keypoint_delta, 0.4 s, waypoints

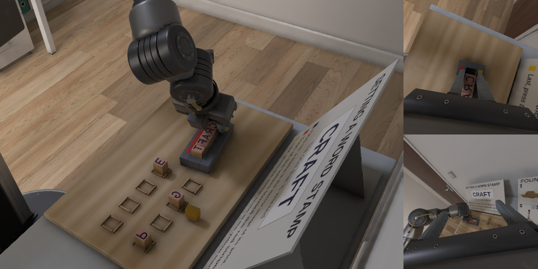R -263 202 387, 92 34 18, 6 34 -94, 110. L 8 619 662, 18 90 40, 91 0 -42, 28. Camera 680, -2 70 71, 100 3 0

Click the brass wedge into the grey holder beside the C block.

R500500500 L495474496506498495510498502
